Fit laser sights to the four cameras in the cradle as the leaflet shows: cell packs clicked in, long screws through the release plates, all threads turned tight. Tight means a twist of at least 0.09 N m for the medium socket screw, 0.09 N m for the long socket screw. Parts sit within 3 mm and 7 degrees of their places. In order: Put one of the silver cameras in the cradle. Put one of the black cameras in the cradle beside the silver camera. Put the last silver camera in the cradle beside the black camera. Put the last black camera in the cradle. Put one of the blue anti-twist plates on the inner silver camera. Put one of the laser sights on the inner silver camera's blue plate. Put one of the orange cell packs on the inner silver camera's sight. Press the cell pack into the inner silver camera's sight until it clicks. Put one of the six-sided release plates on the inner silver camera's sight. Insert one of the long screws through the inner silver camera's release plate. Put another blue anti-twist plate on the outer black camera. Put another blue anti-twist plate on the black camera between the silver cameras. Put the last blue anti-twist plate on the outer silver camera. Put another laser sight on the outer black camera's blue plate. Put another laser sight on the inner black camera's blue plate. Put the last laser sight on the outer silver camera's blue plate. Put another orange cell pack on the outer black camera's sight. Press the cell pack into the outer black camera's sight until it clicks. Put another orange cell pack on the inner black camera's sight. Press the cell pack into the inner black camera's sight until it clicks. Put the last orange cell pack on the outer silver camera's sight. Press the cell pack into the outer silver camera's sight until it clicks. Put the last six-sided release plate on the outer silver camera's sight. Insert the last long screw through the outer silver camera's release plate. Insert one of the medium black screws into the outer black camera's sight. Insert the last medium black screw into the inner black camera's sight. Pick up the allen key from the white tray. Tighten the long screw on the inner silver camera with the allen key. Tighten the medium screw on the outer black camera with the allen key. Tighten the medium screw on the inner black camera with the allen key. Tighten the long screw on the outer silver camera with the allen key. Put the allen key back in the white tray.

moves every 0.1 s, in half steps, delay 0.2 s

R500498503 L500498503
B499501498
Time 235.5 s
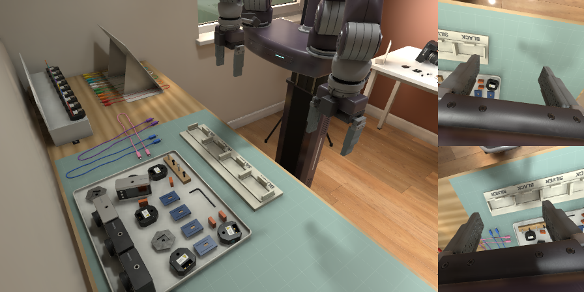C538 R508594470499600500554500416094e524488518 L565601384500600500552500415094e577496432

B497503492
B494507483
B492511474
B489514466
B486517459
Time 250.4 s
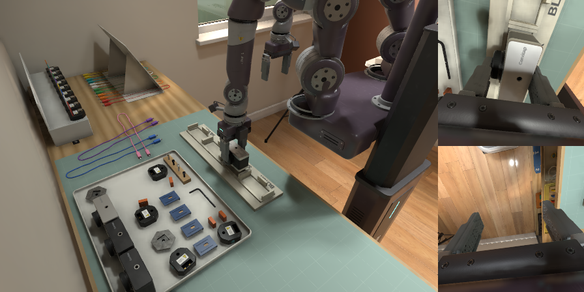C538 R553614501500600501418500442094e602507487 L512647424500600500582500557057e525521424

Re498496500 L502522500e498524498
L502514500e500516498
Re500500500 L502504500e506508499
L502500500e506504497
Re500498500 L504500501e504506499
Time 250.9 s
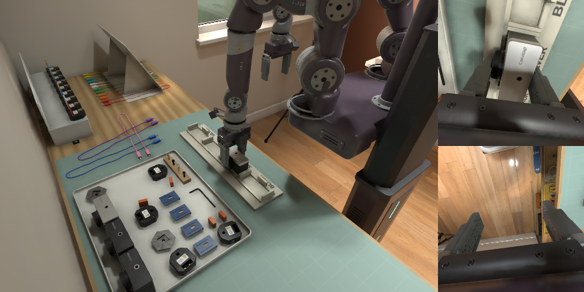C538 R553614501500600501418500442094e601507488 L513653424500600500582500557057e524526424

L504500499e502502498
Le498500498
hold
hold
L502498500
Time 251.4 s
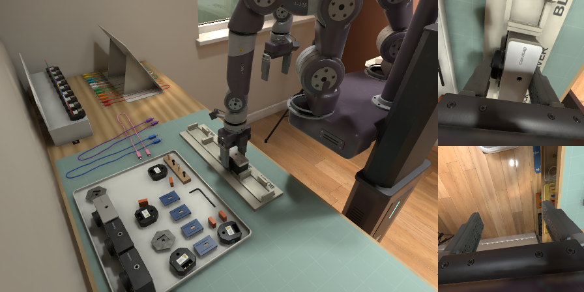C538 R553614501500600500418500442094e601507488 L513653424500600500582500557057e525527423

L502500500500500500510
hold
hold
hold
L502494500
L502472500
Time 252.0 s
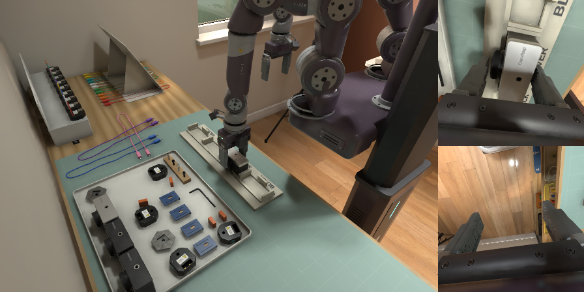C538 R553614501500600501418500442094e601507488 L513653424500600500582500557067e525527424

L502450498500502500500
L495438489500512500500
Re500500498 L483438480500526500500e518450486
L466458465498544500500e490470481
Re500500498 L452482451498560500505
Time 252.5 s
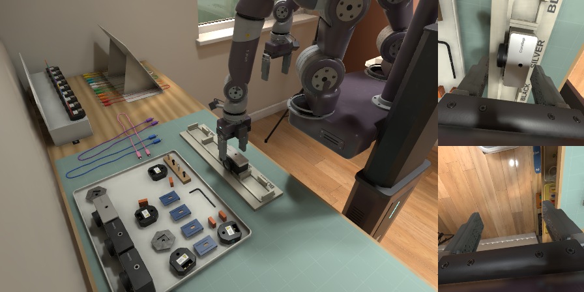C538 R553614501500600500418500442094e601507488 L511642423499600500586501552067e531520423

L440496439496572499500
L433498430496582499500
L433496428496586499500
L433498426494586499500
L431498426494588499500
